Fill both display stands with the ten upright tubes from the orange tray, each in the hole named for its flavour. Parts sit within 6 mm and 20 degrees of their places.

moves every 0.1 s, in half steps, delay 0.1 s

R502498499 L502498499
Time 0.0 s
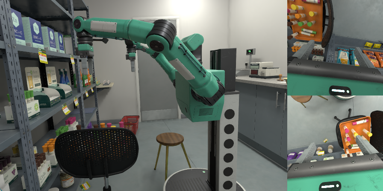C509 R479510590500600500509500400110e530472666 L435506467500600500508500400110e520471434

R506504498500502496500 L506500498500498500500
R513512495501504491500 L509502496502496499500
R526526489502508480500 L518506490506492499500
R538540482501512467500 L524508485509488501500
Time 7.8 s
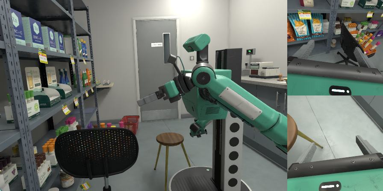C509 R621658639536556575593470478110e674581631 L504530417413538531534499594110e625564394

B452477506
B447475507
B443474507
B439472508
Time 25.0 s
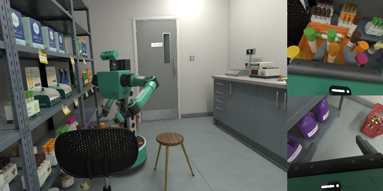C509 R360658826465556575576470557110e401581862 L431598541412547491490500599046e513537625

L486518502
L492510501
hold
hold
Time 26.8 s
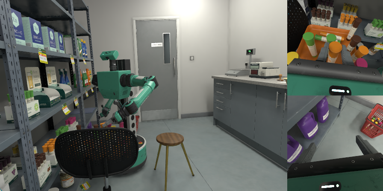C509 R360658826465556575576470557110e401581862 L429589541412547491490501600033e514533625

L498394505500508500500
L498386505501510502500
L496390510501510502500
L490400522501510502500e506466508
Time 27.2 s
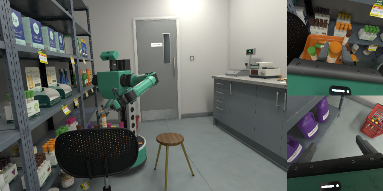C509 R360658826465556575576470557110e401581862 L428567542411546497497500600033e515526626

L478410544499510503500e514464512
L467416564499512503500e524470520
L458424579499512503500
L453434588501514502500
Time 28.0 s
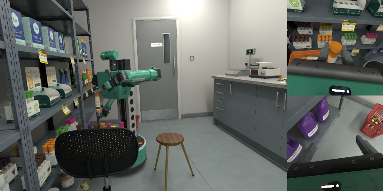C509 R360658826465556575576470557110e401581862 L411540572411544513515500599033e523517633

L446460597499516503500e502486506
L446464597500518504500e499486503
L445466600502520504500
L443470601501520502500
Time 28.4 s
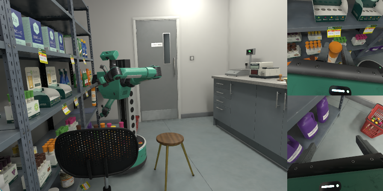C509 R360658826465556575576470557110e401581862 L400533592413542524527500596033e522514633

L443470601501518502500
L443472601502518504500
L443474601502518504500e474478489
L442476599501518502500e467472488
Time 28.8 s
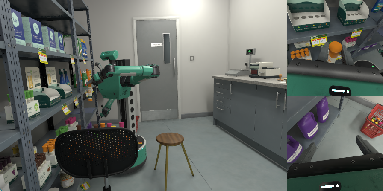C509 R360658826465556575576470557110e401581862 L388528613416540536539500592033e518511631

L442476599501518502500e461472486
L442478599501518502500e458476483
L440480599502518504500e454474483
L440480599502516504500
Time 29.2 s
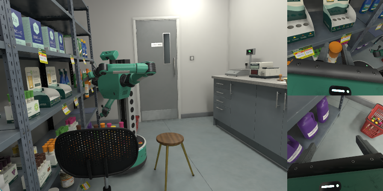C509 R360658826465556575576470557110e401581862 L376523633421539547551500586033e509505628

L440480599501516502500
L440482599501516502500
L438484598503514501500e431470486
L438486598503514501500e425468488
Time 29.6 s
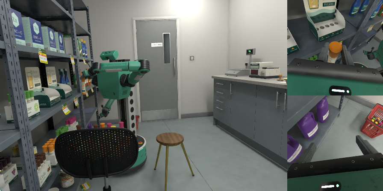C509 R360658826465556575576470557110e401581862 L363520653426538556560500580033e496499624

L438484598501514502500e422470490
L438486598502512504500e416474492
L437488597501510502500
L436490595501510502500
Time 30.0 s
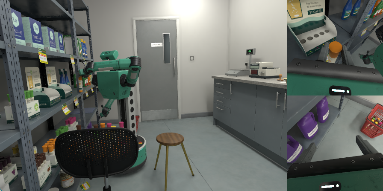C509 R360658826465556575576470557110e401581862 L350518673431536562567500574033e478493623

L434492595501510502500
L434492591503510501500
L442494579503508501500e411484512
L453496563501506502500
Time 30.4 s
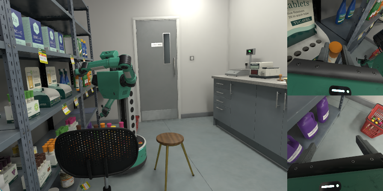C509 R360658826465556575576470557110e401581862 L336517691435535568572499569033e459489624

L467496545499504503500
L481496526501504502500
L492498512
hold
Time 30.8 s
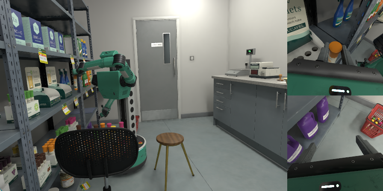C509 R360658826465556575576470557110e401581862 L331516698437534570574500567033e451489625

hold
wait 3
L502500499
hold
hold
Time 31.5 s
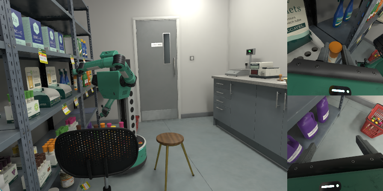C509 R360658826465556575576470557110e401581862 L331517697437534570574500567033e451489625

L503498501
hold
L501498502
L494496501
L486496497
L470496495
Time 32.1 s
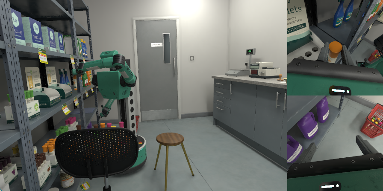C509 R360658826465556575576470557110e401581862 L329516697437534570574500567033e450489625

L454496494
L437494490
L427494488500498500500
L424494491
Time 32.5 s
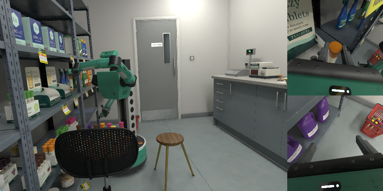C509 R360658826465556575576470557110e401581862 L317516694437535569574500567033e439491627

L429496496497498499500
L437498505494500496500e438486533
L446498516491500493500e445470543
L459498526490498491500
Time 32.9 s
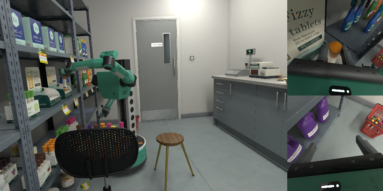C509 R360658826465556575576470557110e401581862 L302516696438540568574500567033e426488634

L469500529489498489500
L481502521490500491500
L490504513
L498502505497500499500
